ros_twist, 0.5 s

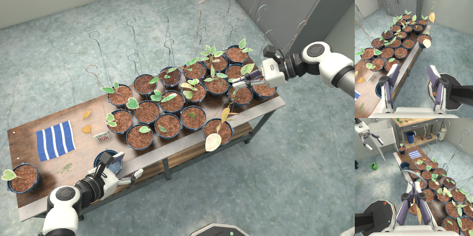R 640 -191 1296, 36 74 -56, 90 -43 0, 1. L 568 210 1203, 32 -70 -63, -90 -43 1, 69. Camera 349 151 1891, 40 -18 -90, -42 -91 0

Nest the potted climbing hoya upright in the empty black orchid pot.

right_twist: {linear: {x: -0.014, y: 0.234, z: 0.000}, angular: {x: 0.00, y: -0.01, z: 0.21}}
right_gripper: {position: 0.000}
left_twist: {linear: {x: 0.035, y: -0.118, z: 0.166}, angular: {x: 0.20, y: 0.08, z: 0.12}}
left_gripper: {position: 0.057}
